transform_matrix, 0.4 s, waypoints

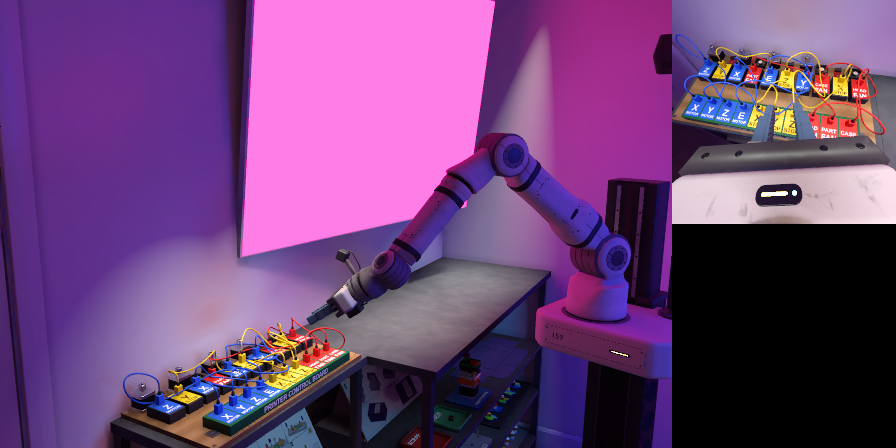R 684 -386 185, 38 -72 -58, -87 -49 4, 25. Base. Camera 1582 673 654, -66 -73 -18, -74 67 0
matrix: 0.313 -0.871 0.380 0.684 -0.487 -0.490 -0.723 -0.386 0.815 0.041 -0.578 0.185; gripper: 0.025
base: 0.000 0.000 0.000

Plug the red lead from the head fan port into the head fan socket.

matrix: 0.146 -0.957 0.250 0.725 -0.500 -0.290 -0.816 -0.327 0.854 -0.006 -0.521 0.202
base: 0.000 0.000 0.001
